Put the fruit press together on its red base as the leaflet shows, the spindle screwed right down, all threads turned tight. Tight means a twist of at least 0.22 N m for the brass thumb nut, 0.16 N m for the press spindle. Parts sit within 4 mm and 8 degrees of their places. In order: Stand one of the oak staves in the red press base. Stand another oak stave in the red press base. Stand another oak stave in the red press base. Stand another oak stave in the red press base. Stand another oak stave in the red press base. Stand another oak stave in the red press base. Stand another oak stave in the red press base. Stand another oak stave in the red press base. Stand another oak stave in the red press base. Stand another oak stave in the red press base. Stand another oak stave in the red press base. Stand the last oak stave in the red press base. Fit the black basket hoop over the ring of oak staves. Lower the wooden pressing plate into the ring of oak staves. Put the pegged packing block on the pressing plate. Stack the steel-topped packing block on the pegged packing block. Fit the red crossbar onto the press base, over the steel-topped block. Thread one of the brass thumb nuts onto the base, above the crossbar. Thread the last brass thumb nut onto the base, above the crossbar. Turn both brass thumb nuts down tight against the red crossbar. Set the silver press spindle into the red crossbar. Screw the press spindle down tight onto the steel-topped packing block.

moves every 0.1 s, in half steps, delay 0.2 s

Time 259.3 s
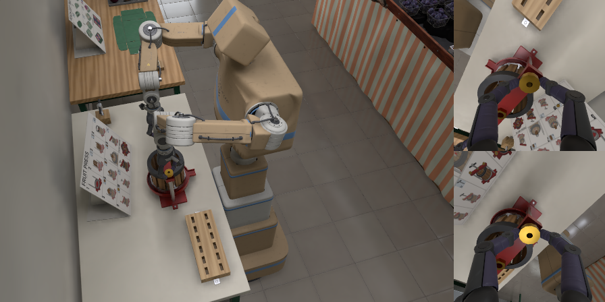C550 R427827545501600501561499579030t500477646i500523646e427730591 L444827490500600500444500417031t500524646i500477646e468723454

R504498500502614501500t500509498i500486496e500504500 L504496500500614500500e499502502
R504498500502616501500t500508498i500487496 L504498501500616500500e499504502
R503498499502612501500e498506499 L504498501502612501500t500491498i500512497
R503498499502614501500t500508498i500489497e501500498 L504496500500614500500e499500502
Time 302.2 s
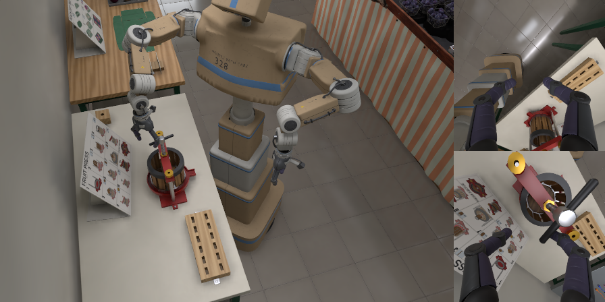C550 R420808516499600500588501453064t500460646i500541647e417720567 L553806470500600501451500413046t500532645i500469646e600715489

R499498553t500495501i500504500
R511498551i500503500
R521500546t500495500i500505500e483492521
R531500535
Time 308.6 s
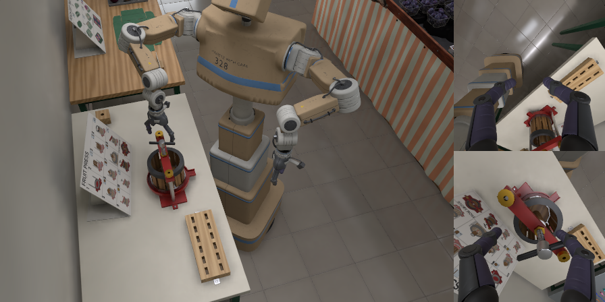C550 R433813527499600500588501453095t500444646i500555647e411720572 L553806470500600501451500413046t500532645i500469646e600715489

R497498501
hold
hold
hold
R495498468i500500501
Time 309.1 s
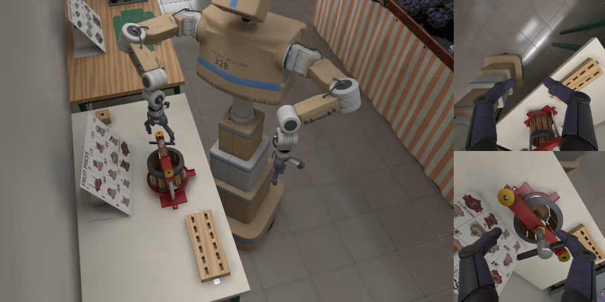C550 R433813527499600500588501453095t500444646i500556646e412720572 L553806470500600501451500413046t500532645i500469646e600715489

R484500436
R460500436
R438500459
R424500497
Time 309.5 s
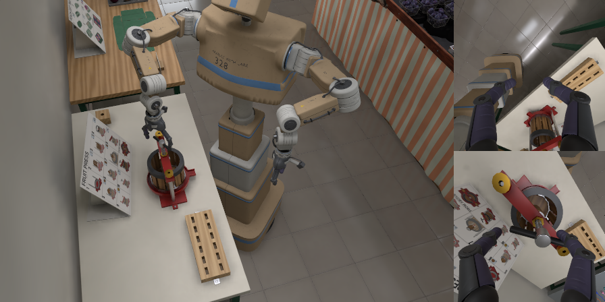C550 R431813521499600501588501453096t500444646i500556647e416722568 L553806470500600500451500413046t500532645i500469646e600715489

R423500533i500499500
R448500564e448488547
R480498580i500497500
R521498579
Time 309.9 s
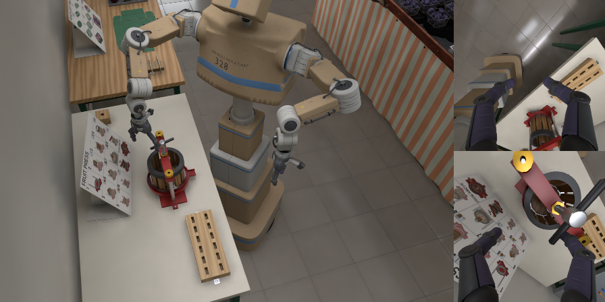C550 R416814519499600500588501453097t500444646i500558647e414723569 L553806470500600501451500413046t500532645i500469646e600715489

R554498561i500497500
R574500530
R576500497
R561500476
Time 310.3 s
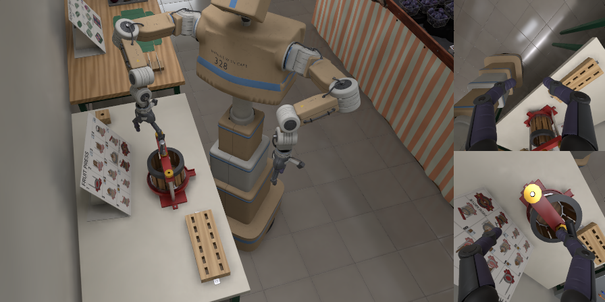C550 R419814532499600499588501452095t500444646i500555647e405720579 L553806470500600501451500413046t500532645i500469646e600716489

R540500468i500502499
R522500470
R511498476i500505499
R505498481i500508499
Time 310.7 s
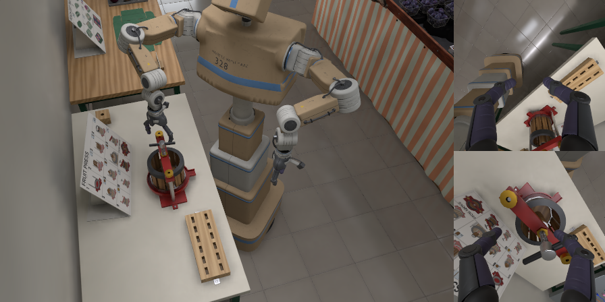C550 R431814529499600500588501453091t500444646i500552647e411721572 L553806470500600501451500413046t500532645i500469646e600716489

R502498484i500511499
Ri500513499
Ri500514499
Ri500515498
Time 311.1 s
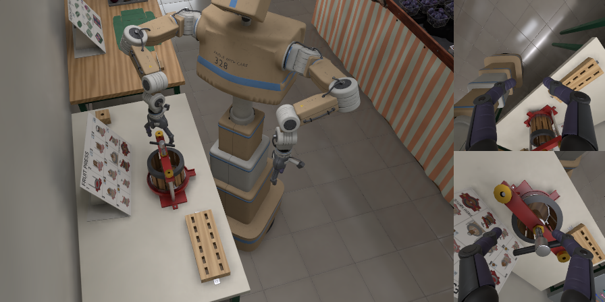C550 R433815525499600501588501453088t500444646i500548647e414722570 L553806470500600500451500413046t500532645i500469646e600716489

Ri500516498
Ri500517497
Ri500518497
Ri500518497
R502496494i500518496
R501496503i500518496
R498496510i500518496
R496496516
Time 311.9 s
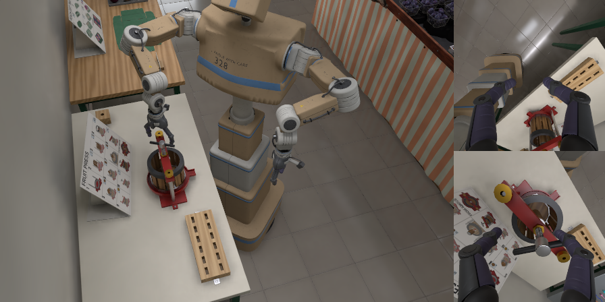C550 R433815525499600501589501454093t500444646i500553648e414722569 L553806470500600500451500413046t500532645i500469646e599716489

R497492520i500508498
R498480516i500502499e497482507
R496464511500500500500i500490502
R492448516i500487503
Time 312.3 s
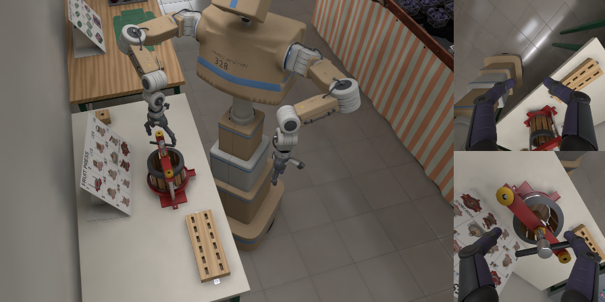C550 R432815527499600500588501453108t500444646i500569644e411722572 L553806470500600501451500413046t500532645i500469646e600716489

R485440528i500489502
R469446553i500494501
R460460571e462460565
R460472572e468466563
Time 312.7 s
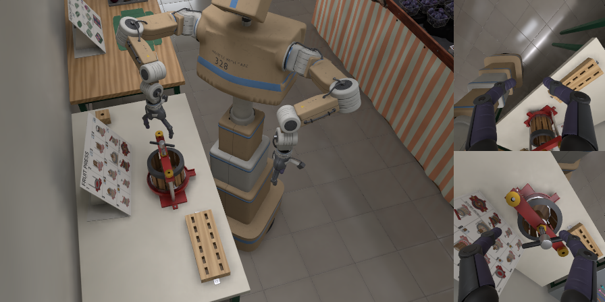C550 R431806529499600500588501453100t500443646i500560646e409715576 L553806470500600501451500413046t500532645i500469646e600716489

R465476564e473480554
R476482546i500499500e481492540
R485488528e489496524
R492492514
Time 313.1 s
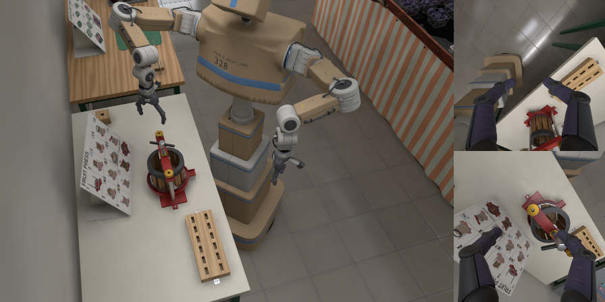C550 R423798544499600499588500453096t500444646i500557646e401708590 L553806470500600501451500413046t500532645i500469646e600715489

hold
hold
hold
hold
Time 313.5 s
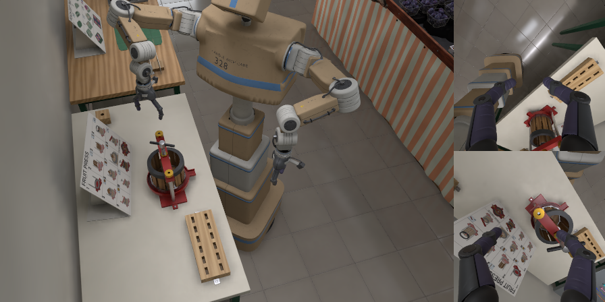C550 R420797547499600500588501453096t500444646i500556646e400708593 L553806470500600501451500413046t500532645i500469646e600716489

hold
hold
hold
hold
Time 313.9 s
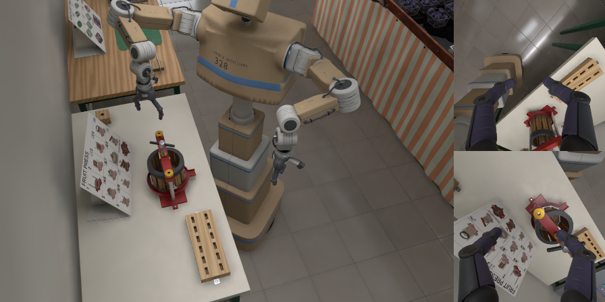C550 R420797547499600500588501453096t500444646i500556646e400708593 L553806470500600501451500413046t500532645i500469646e600716489

hold
hold
R500498504
hold
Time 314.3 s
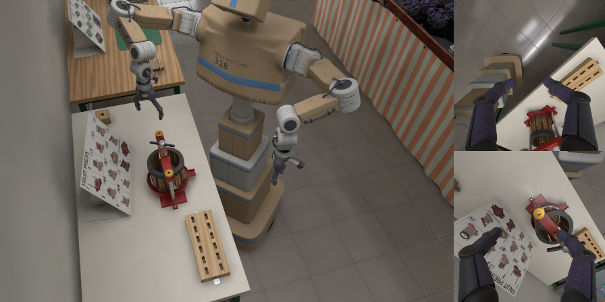C550 R420797547499600500588501453096t500444646i500556646e400708593 L553806470500600501451500413046t500532645i500469646e600716489

hold
R501498503
done
